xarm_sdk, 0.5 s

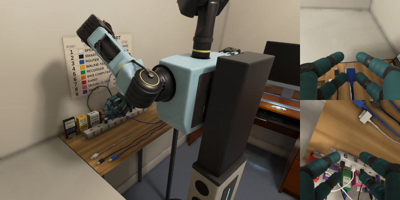R 404 -175 136, 30 28 -91, -68 73 0, 27, tips 19 -22 131, 19 22 131, -19 22 131, -19 -22 131. L 297 230 195, 2 86 -50, 100 2 6, 17, tips 18 17 131, 19 -17 131, -19 -11 130, -19 16 131. Base. Camera -322 557 579, 68 -60 -42, -65 -76 5
right.set_servo_cartesian([403.9, -175.0, 136.4, -179.9, 24.2, -136.8])
right.set_gripper_position(208)
right.move_thumb(18.6, -21.7, 130.8)
right.move_index(18.6, 21.8, 131.1)
right.move_middle(-18.6, 21.9, 131.2)
right.move_ring(-18.6, -21.9, 131.3)
left.set_servo_cartesian([296.9, 230.0, 194.5, 172.8, -59.5, 97.3])
left.set_gripper_position(130)
left.move_thumb(18.5, 16.6, 131.2)
left.move_index(18.6, -16.7, 131.2)
left.move_middle(-18.6, -11.0, 129.7)
left.move_ring(-18.6, 15.9, 130.9)
base.move(0.0, 0.0, 0.0)

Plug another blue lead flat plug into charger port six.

right.set_servo_cartesian([403.6, -175.1, 136.5, -179.8, 24.2, -136.8])
right.set_gripper_position(209)
right.move_index(18.6, 21.7, 131.2)
right.move_middle(-18.6, 22.1, 131.1)
right.move_ring(-18.6, -22.1, 131.2)
left.set_servo_cartesian([315.4, 208.3, 326.0, 167.8, -54.5, 95.2])
left.set_gripper_position(132)
left.move_thumb(18.5, 16.8, 131.2)
left.move_index(18.6, -16.8, 130.7)
left.move_middle(-18.6, 4.4, 122.8)
left.move_ring(-18.6, 0.5, 125.0)
base.move(0.0, -0.1, 0.0)
